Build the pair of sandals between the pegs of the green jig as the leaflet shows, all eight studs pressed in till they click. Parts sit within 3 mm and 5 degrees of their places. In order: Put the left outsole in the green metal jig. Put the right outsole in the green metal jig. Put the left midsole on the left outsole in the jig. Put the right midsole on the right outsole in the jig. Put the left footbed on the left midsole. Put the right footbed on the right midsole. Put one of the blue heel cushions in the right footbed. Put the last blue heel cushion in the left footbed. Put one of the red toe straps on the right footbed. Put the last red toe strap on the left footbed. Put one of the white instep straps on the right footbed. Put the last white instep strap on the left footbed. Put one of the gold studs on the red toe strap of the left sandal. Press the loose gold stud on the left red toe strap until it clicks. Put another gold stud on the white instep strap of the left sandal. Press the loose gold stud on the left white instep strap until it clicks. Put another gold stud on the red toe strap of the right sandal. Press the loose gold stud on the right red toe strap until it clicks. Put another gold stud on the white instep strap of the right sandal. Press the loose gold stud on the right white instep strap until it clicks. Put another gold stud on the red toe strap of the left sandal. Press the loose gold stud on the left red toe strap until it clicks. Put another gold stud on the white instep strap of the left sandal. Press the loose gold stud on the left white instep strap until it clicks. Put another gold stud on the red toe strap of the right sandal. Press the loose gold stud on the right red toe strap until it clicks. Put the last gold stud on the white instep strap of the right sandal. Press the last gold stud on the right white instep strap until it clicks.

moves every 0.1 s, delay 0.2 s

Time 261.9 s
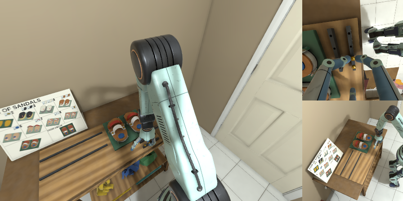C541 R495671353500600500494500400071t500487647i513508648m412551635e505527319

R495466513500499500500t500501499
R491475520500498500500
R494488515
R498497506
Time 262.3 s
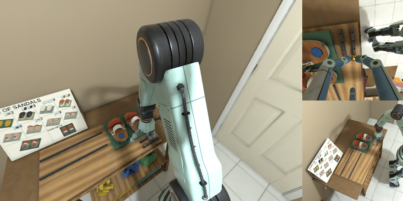C541 R494654358500600501495501400071t500486647i512508647m412551635e509520310

hold
hold
R495500513
R489500527500498500500
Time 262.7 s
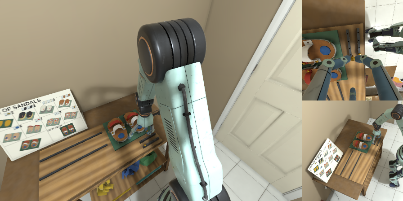C541 R493653360500600500496500400071t500486647i512507647m412551635e509520310

R484501539500497500500
R481500547500497500500
R481500549500497500500
R480501550501496500500
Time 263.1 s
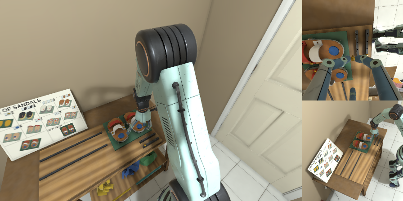C541 R488653371500600500499500400071t500486647i512507647m412551635e507524316

R480501550501496501500
R480503550501497501500
R482512546500498500500
R484521541500498500500
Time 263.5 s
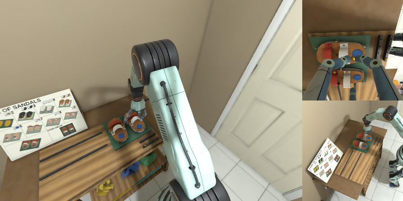C541 R479653395500600500505500400071t500486647i512507647m412551635e502538332

R489524527
R494522514
R498512505
hold
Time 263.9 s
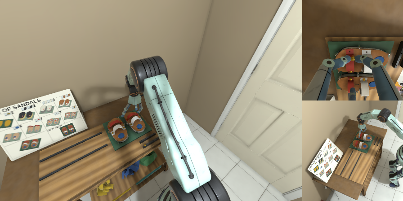C541 R473660409501600499507499400071t500486647i512507647m412551635e499550341

R500500500
hold
R500501500501499500500
R500502499501499501500
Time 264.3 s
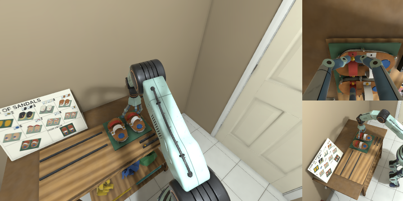C541 R473663411500600500507500400071t500486647i512507647m412551635e498553343

R499504498501500501500
R499504498
R500504499
R500503500
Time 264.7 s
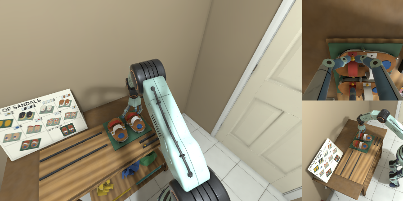C541 R472664410500600501508501400071t500486647i512507647m412551635e498552343

R500503500
R500503500
R501503499
R501503499
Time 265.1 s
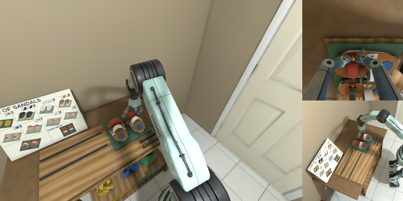C541 R472666410500600501507501400071t500486647i512507647m412551635e498553343

R500502499
R500502499
R500503500
hold
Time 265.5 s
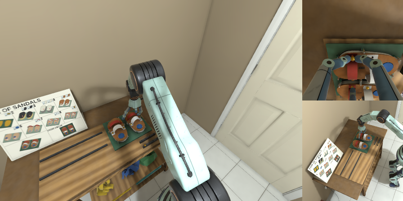C541 R472667410500600501507501400071t500486647i512507647m412551635e498553343

R500501500
hold
hold
Rt500498500i502501500
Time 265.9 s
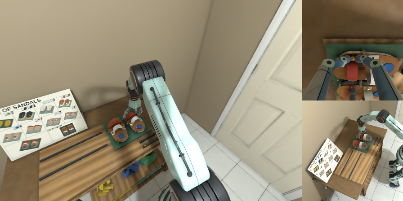C541 R472668410500600501507501400071t500486647i512507647m412551635e497553343

hold
hold
Rt500498499
Ri502501499
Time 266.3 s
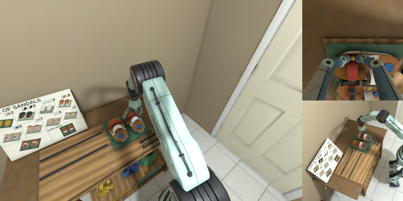C541 R472668410500600501507501400073t500484647i513508647m412551635e497553343

Rt500498499
Rt500496500i502501500
Rt500496501i503502501
hold
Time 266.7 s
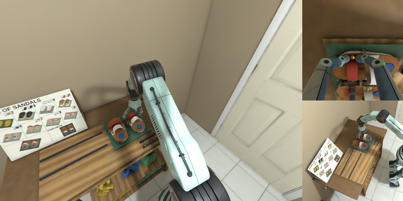C541 R472668410500600501507501400076t500482646i515509646m412551635e497553343

hold
R502494497
R503490494499500499500
R504494492i501500500
R504502491
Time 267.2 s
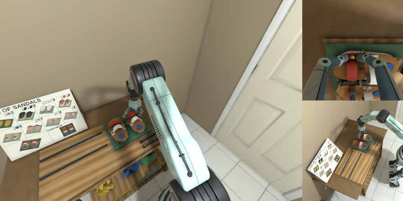C541 R473666409500600501507501400080t500479647i517510647m412551635e498551342

R503506494
R501507498
R500506500t500501499
R500504499
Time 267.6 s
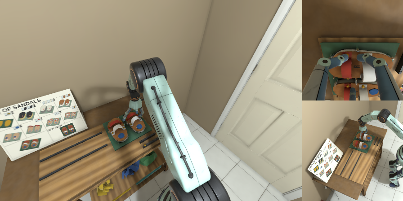C541 R474666406500600501507501400080t500479647i518510647m412551635e498550341

R500499499
R500494499t500500501
R498492503
R497494507
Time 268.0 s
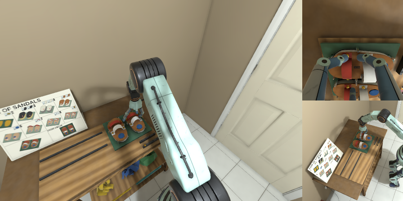C541 R474667406500600501507501400080t500479646i518510647m412551635e498550341

R496497509
R496499508
R497500505
hold
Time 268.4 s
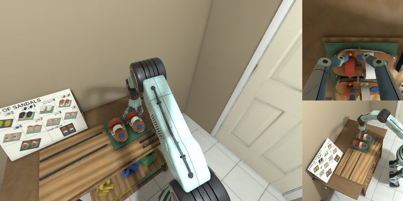C541 R473664409500600500507500400080t500479647i518510647m412551635e498552342

hold
hold
R501486497
R503474491
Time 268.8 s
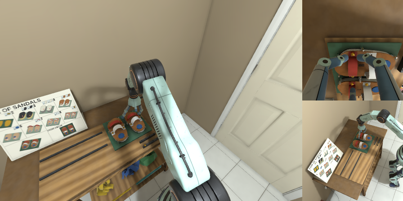C541 R472664410500600500507500400080t500479647i518510647m412551635e498552343

R508478473
R512490456
R514496448500501500500
R515499446
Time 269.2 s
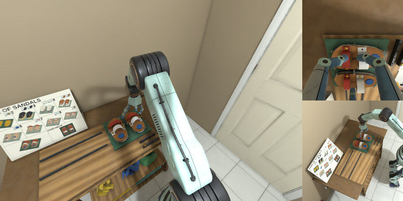C541 R476656399500600501507501400080t500479647i518510647m412551635e500540334

R515500446
R515500446
R515501445499501500500
R514504446
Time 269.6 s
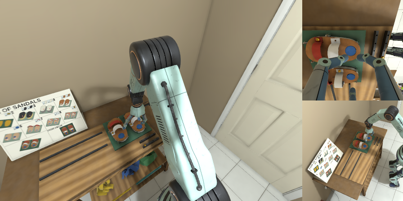C541 R481656378500600501507501400080t500479647i518510647m412551635e503531324

R513514451
R512523458
R508526472
R504523486
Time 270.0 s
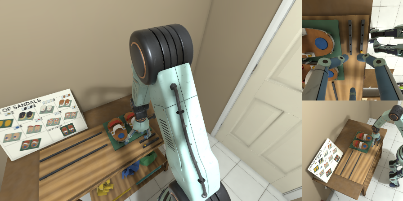C541 R488662353500600501506501400080t500479647i518510647m412551635e505523313

R502514494
R501505498
hold
hold
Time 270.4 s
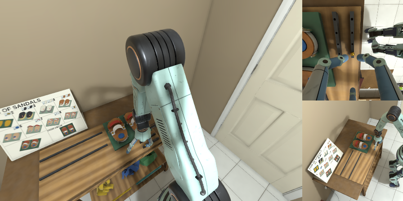C541 R489668349500600501506501400080t500479647i518510647m412551635e503526316

R499507501
R499514501
R499516500
R500513500
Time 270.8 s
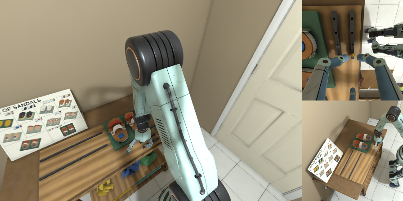C541 R489671349500600500506500400080t500479647i518510647m412551635e501528319

R500507500
hold
hold
Rt500502500i498499500
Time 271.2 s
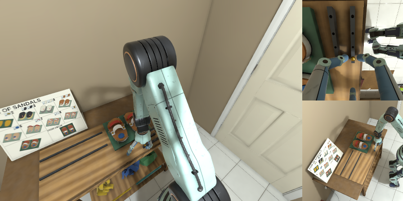C541 R489675349500600501506501400079t500480647i517510647m412551635e500530321

hold
Rt500502500
Rt500502500i498499500
Rt500502500
Rt500502500i498499500
Rt500503500i498499500
Rt500503500i498499500
Rt500503500i498499500
Ri498499500
Ri497499499
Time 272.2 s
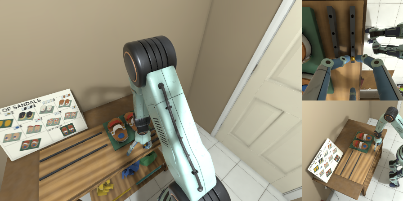C541 R489675349500600501506501400073t500485647i514508647m412551635e500530321

Rt500502499i497498499
R500498500
R500487500i497497499
R500474500t500502499
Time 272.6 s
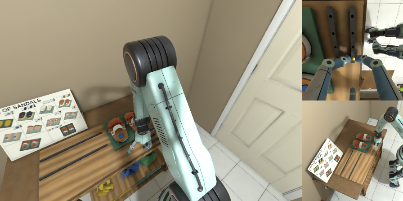C541 R489675349500600500506500400071t500486647i513508647m412551635e500530321

R500463501i497496498
R500458504
R498465514
R496476522
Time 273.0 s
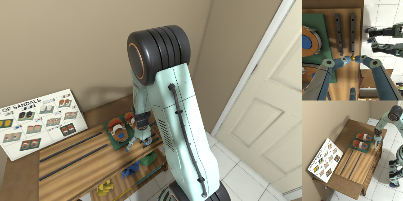C541 R489659350500600501506501400070t500487646i512507647m412551635e506521310

R496488517
hold
R500500500
hold
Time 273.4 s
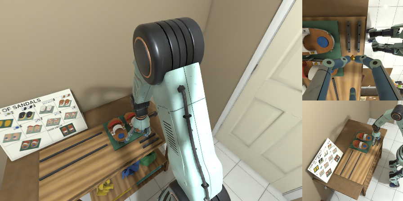C541 R488653356500600500506500400070t500487646i512507647m412551635e508520308

R500500502
R497500514
R495500528
R493500541
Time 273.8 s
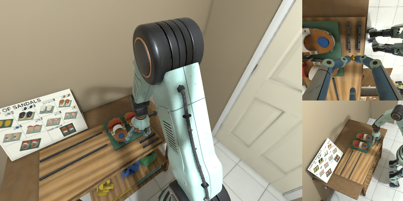C541 R488653357500600501506501400070t500487646i512507647m412551635e508520308

R491500548500499500500
R490501552
R490504553
R491512550
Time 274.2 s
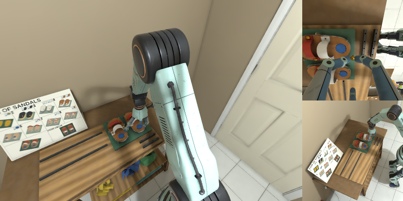C541 R484653376500600500507500400070t500487646i512507647m412551635e505526318

R492520543501499500500
R495523529
R497522515
R498513505
